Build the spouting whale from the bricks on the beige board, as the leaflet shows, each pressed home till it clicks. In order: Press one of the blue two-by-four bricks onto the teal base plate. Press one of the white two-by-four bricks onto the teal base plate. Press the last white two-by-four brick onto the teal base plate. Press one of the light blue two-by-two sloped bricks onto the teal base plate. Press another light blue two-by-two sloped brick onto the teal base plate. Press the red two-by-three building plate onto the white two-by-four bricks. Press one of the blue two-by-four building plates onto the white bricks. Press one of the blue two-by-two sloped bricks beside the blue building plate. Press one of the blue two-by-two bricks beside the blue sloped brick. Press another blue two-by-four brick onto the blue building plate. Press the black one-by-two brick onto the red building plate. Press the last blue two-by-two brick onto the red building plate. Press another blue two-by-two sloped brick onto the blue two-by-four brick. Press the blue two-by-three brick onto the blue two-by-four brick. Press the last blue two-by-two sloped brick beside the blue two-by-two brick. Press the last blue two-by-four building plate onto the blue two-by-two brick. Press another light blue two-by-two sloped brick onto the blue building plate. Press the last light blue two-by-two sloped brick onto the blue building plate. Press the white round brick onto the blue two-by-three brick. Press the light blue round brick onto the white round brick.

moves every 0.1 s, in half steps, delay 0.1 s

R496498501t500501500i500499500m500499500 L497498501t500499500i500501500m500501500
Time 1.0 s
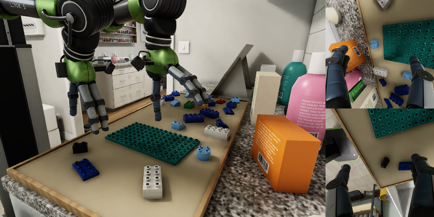C517 R454535360500600500571500429126t500425646i512574647m488574647e386456372 L509528358534588466438548562126t500575645i512426647m488426647e439465427

R496496492501504498500t500509500i500491500m500491500 L492496504499494504500t500491500i500509500m500509500
R497494478499512497500t500512500i500488500m500488500 L485492507497484509500t500488500i500512500m500512500
R503492455498528493500t500511499i500489499m500489499 L474488514493464519500t500489500i500511500m500511500
R514490431496544488500t500510499i500490499m500490499 L466486520491440531500t500489500i500511500m500511500
R525488409497562484500t500511500i500489500m500489500 L460484522490416541500t500489500i500511500m500511500
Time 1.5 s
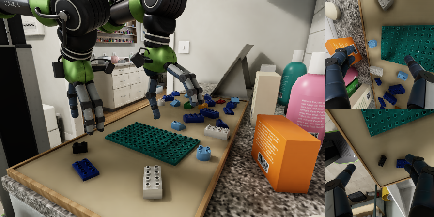C517 R455534355502600499562498421102t500439645i512559647m488559647e385456369 L506527359532590469425544549103t500561646i512441647m488441647e439467429

R534486396496576482500t500512500i500488500m500488500 L458482523489398549500t500489500i500511500m500511500
R532484390498586482500t500512500i500488500m500488500 L460482524491390550500t500489500i500511500m500511500
R527484393500590483500t500512500i500488500m500488500 L462484523494392549500t500489500i500511500m500511500
R513484407502588488500t500512500i500488500m500488500 L463484521497394544500t500489500i500511500m500511500
R499486423505580493500t500512500i500488500m500488500 L465484522499392540500t500489500i500511500m500511500
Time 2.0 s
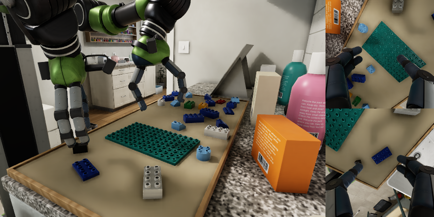C517 R462532334511599494509493401066t500458645i512541647m488541647e383453359 L499524364519596482403516482069t500543646i512458647m488458647e439470434

R479488438507576498500t500508500i500493500m500493500 L460484522502388537500t500489500i500512500m500512500
R460488446510574501500t500507499i500495499m500495499 L458482523507384534500t500497499i500503499m500503499
R437488450511580504500t500503500i500496500m500496500 L457482525510390531500t500488497i500509498m500509498
R411486456513586507500t500506499i500495499m500495499 L458482523510404525500t500497500i500502500m500502500
R391486460512588508500t500515496i500489498m500489498 L461486520509426518500t500489498i500509499m500509499
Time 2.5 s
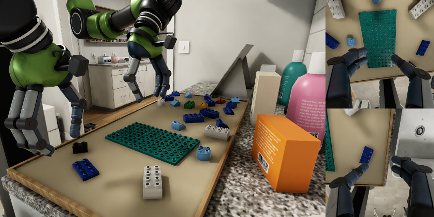C517 R454530322506600495456498410046t500468645i512531646m488531646e371463357 L491521369505600496441500419043t500530644i512470646m488470646e432476440

R379486464510584508500t500504500i500497500m500497500 L467488516507448511500t500501501i500499501m500499501
R384488468508574507500t500496501i500501501m500501501 L477490511506468506500i500500501m500500501
R396488470507564505500 L487494508503484503500
R420490474505548504500
R442492478501534503500
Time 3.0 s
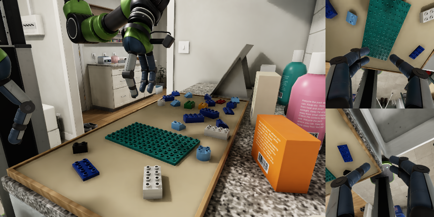C517 R433527315501600500418500443042t500470645i512529646m488529646e353477362 L487519371500600500463500407043t500530645i512470647m488470647e428479443

R465496486499520502500i500501500m500501500
R482498492
hold
R496498501
hold
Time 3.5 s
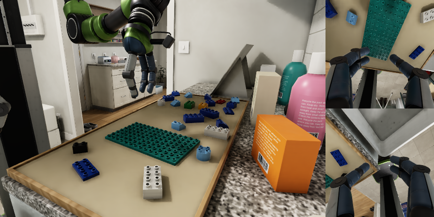C517 R428527312500600500413500451043t500469645i512530646m488530646e350478363 L487520371500600500462500407043t500530645i512470647m488470647e428479443

hold
hold
hold
hold
R497498503 L497498503
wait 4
B503503504
B512511515
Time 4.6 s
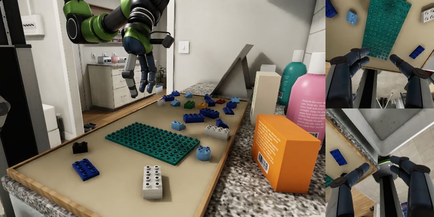C517 R428527313500600500413500450043t500469645i512530646m488530646e350479363 L487520371500600500463500407043t500530645i512470647m488470647e429479443

B523521529
B533531541
R516502503 B540539550
B543543555
B543542556
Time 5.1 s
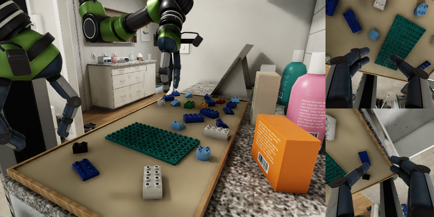C517 R465527325500600500420500440043t500469645i512530646m488530646e386478365 L515520390500600500475500403043t500530645i512470647m488470647e452479456

B539538551
B532531542
B522522529
B511510515
hold
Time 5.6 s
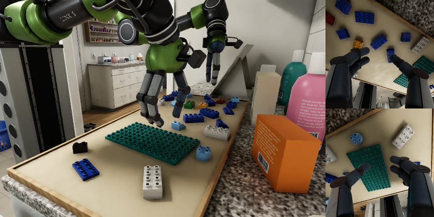C517 R506527346499600499430499428043t500469645i512530646m488530646e415479372 L546520418500600500489499401043t500530645i512470647m488470647e469479471

hold
hold
hold
hold
hold
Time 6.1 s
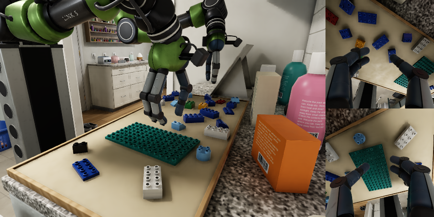C517 R505527345500600500430500428043t500469645i512530646m488530646e416478372 L544519417500600500490500401043t500530645i512470647m488470647e469479471

hold
L496496501
hold
hold
hold
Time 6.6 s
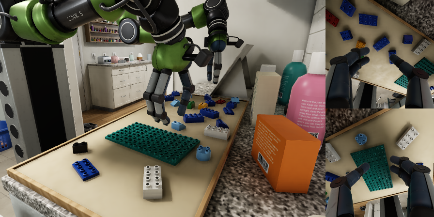C517 R505527346500600500430500428043t500469645i512530646m488530646e416479372 L545519418500600500490500401043t500530645i512470647m488470647e469479471

hold
R494504492500508500500 L495502502500512500500
R488512479500518500500 L489504502501526498500
R480522459499536502500 L487516502503548497500
R474528442499554502500 L487532500503568497500
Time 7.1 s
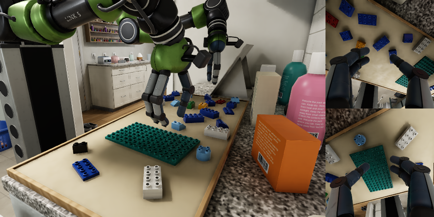C517 R505528344500600500427499432043t500469645i512530646m488530646e414479372 L544520418500600500482500402043t500530645i512470647m488470647e469479470

R469536430499572504500 L492552499505584498500
R467540425499580504500 L494566500505592498500
R470538428497576503500 L496570501504584499500
R474532436497564503500 L496568501504568499500
R479524450497546503500 L496554501503544499500
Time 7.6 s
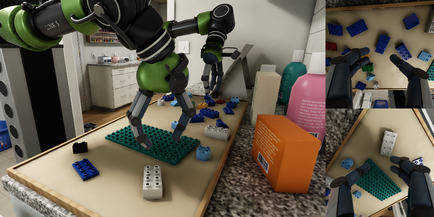C517 R499535330497600500404497474043t500469645i512530646m488530646e410481371 L543531418503600503433504426043t500530645i512470647m488470647e476474466

R483518464497530501500 L496542501503526499500
L497524501
L497512501500506500500
R496500499
hold
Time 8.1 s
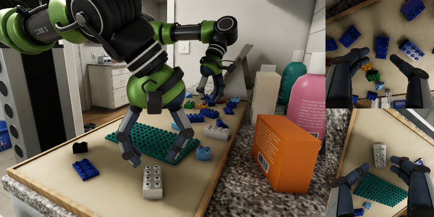C517 R497539324496600500400496491043t500469645i512530646m488530646e409481370 L543539418504600503422505438043t500530645i512470647m488470647e477473465

hold
L499506497
L498516495499498502500
L498534495
L497544497
L498544499
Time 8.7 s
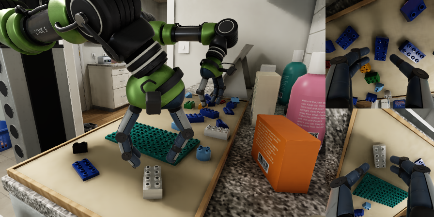C517 R497539324496600500400496491043t500469645i512530646m488530646e409481370 L543542417503600503422504438043t500530645i512470647m488470647e479472464

L497534501t500496500i500505500m500505500
L497522501t500489500i500512500m500512500
L497512501t500494499i500505499m500505499
Lt500498500i500503499m500503499
Lt500496499i500505499m500505499
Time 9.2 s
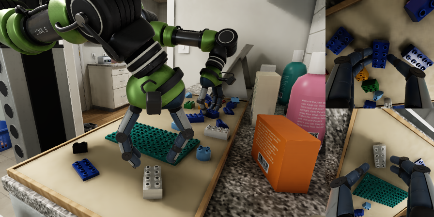C517 R497539324496600500400496491043t500469645i512530646m488530646e409481370 L543548417503600503422504438030t500524645i512477647m488477647e480471464

Lt500487496i500512497m500512497
Lt500479492i500517495m500518495
Lt500477491i500518494m500518494
L497496501
L497482501t500478491
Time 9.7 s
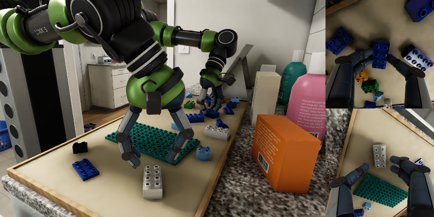C517 R497539324496600500400496491043t500469645i512530646m488530646e409481370 L543548417503600503422504438026t500522645i512479646m488479646e480471464

L496466501
L480452491
L459448477500498500500
L430454458501494498500
L409464445501488498500
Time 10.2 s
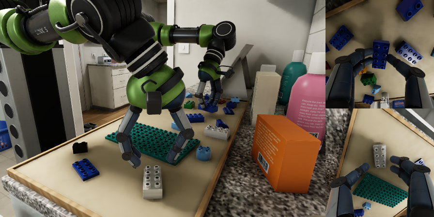C517 R497539324496600500400496491043t500469645i512530646m488530646e409481370 L539540414503600503423504437025t500522644i512479646m488479646e474474464

L393476437503484499500
L388486433503480499500
L388492431503478499500
L390496432501478498500
L390496432501478498500
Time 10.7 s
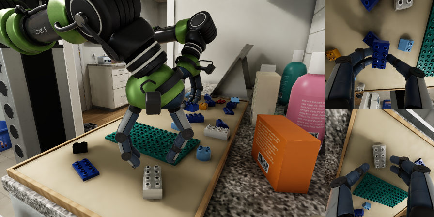C517 R497539324496600500400496491043t500469645i512530646m488530646e409481370 L517537400504600506432507427025t500522644i512479646m488479646e459481464

L388498433501478498500
L386498432501480498500
L385500430501482498500
L385504430501486498500
L387510431501490498500
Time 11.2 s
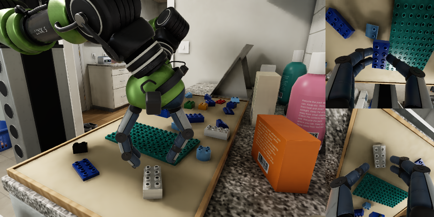C517 R497539324496600500400496491043t500469645i512530646m488530646e409481370 L495537385505600507442509419025t500522644i512479646m488479646e449484463

L402520442
L419530453500498500500
L450536472
L473534486
L491524497
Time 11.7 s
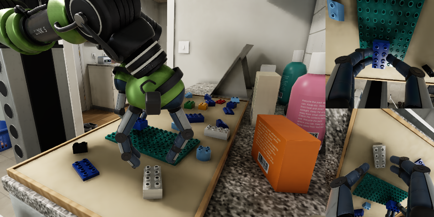C517 R497539324496600500400496491043t500469645i512530646m488530646e409481370 L481543376506599509444510418025t500522644i512479646m488479646e444484461

hold
hold
hold
hold
L498500506497502503500
L500502506494502504500
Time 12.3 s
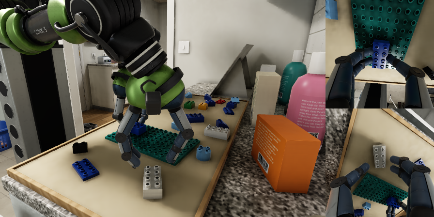C517 R497539324496600500400496491043t500469645i512530646m488530646e409481370 L480545376505600508444509418025t500522644i512479646m488479646e444484461

L499504508
L498506506497500503500
hold
L497504503
L497502503
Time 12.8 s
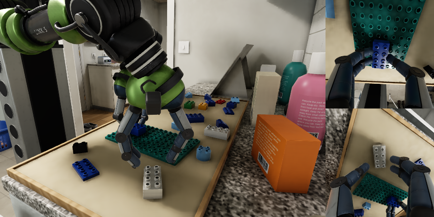C517 R497539324496600500400496491043t500469645i512530646m488530646e409481370 L480546376503600506443506418025t500522644i512479646m488479646e444485462

L497504503
L497508503503500499500
L499512502506500496500
L499518502508500496500
L499522502
L499524504499500502500
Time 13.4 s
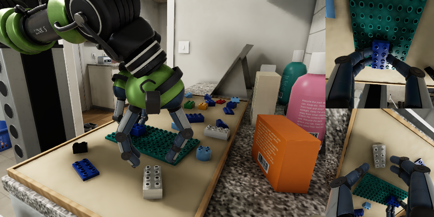C517 R497538324496600500400496491043t500469645i512530646m488530646e409481370 L480546376505600508444509418025t500521644i512478646m488478646e444484461

L500524506491500507500
L500520506489500507500
hold
hold
L499518504499500502500
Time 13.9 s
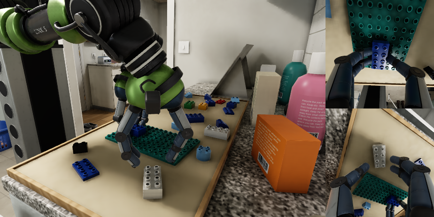C517 R497538324496600500400496491043t500469645i512530646m488530646e409481370 L480547376502600503444504418025t500521643i512478646m488478646e444485463

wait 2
L499508504t500490497i500510498m500510498
L499502504500500500500t500501500i500501500m500501500
L499500502t500501500i500499500m500499500
L497498501t500502500i500497500m500497500
L497496501t500503500i500496500m500496500
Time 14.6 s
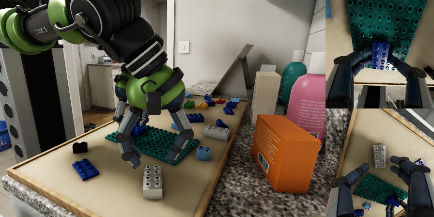C517 R497539324496600500400496491043t500469645i512530646m488530646e409481370 L480547376502600504444504418030t500523644i512476646m488476646e444485463

L497492503t500506501i500494500m500494500
L497480503
L501466503t500504501
L518456502
L542454502500496500500t500502501
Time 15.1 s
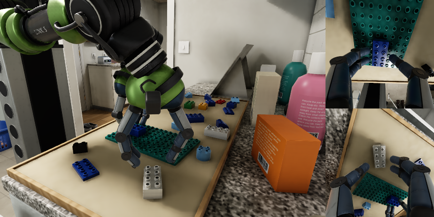C517 R497539324496600500400496491043t500469645i512530646m488530646e409481370 L480543376502600503443504418042t500529645i512471647m488471647e444485463

L573460502500494500500
L601468502499490497500
R499498502 L620478502
L628484503501494498500
L632490504
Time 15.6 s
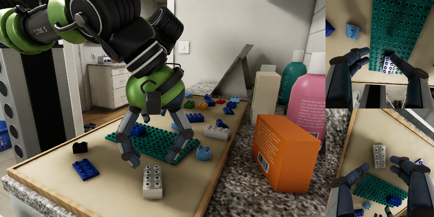C517 R497539324496600500400496491043t500469645i512530646m488530646e409481370 L500537376502600503447504415043t500531646i512471647m488470647e454481458

L635492503
L633496502
L628498503499498497500
L616502502
L601504503
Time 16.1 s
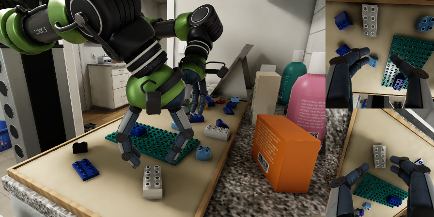C517 R497539324496600500400496491043t500469645i512530646m488530646e409481370 L526537377502600504449504414043t500531646i512471647m488470647e471470449

L573506502499498497500
L547508504
L524506504
L509502503500498500500
hold
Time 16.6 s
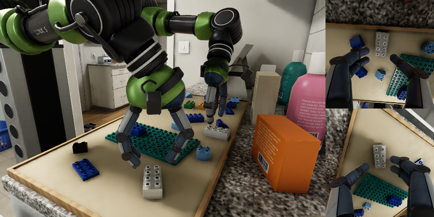C517 R497539324496600500400496491043t500469645i512530646m488530646e409481370 L537539377503600503449504414043t500531646i512471647m488470647e479462446

hold
hold
hold
L496508501
L494520500500498500500
L493534502
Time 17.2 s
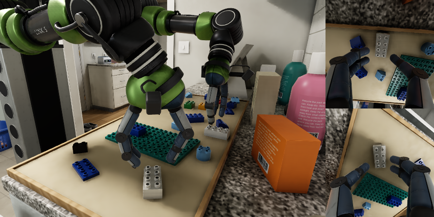C517 R497539324496600500400496491043t500469645i512530646m488530646e409481370 L537540377503600503450504413043t500531646i512471647m488470647e480461445

L496544501
L497542501
L497534501t500495500i500504500m500504500
L497520503t500488500i500512500m500512500
L496510505t500494498i500505499m500505499
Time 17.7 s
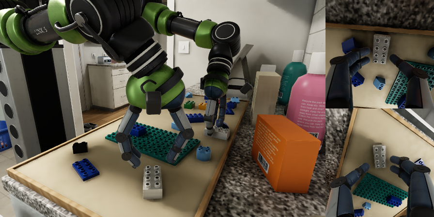C517 R497539324496600500400496491043t500469645i512530646m488530646e409481370 L537548377502600504451504413034t500526646i512475647m488474647e483456442

Lt500497500i500502500m500502500
Lt500495499i500503499m500503499
L497498503t500486496i500511497m500511497
Lt500478492i500517495m500517495
Lt500477490i500519494m500519494
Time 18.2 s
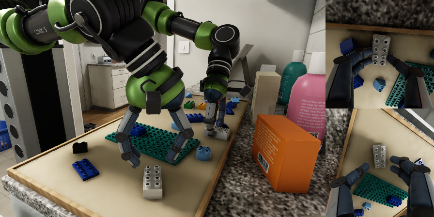C517 R497539324496600500400496491043t500469645i512530646m488530646e409481370 L537548377503600504451504413026t500521645i512478646m488478646e484455442

L497494503t500478491
L497480503
L492464504t500479491
L477448500
L452442498500502500500
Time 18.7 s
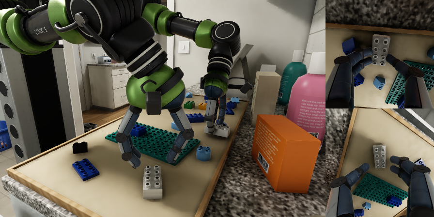C517 R497539324496600500400496491043t500469645i512530646m488530646e409481370 L536544377503600503451504413025t500521645i512478646m488478646e481460444

L417450490502504501500
L387462484502504501500
L365476480503506499500
L357488478
L355498477502506501500
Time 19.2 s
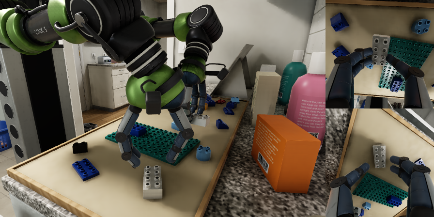C517 R497539324496600500400496491043t500469645i512530646m488530646e409481370 L515537373503600504448505415025t500521645i512478646m488478646e464474450

L363506480504508501500
L381520484504508501500
L407530487502508501500
L441536492
L469536498499504502500
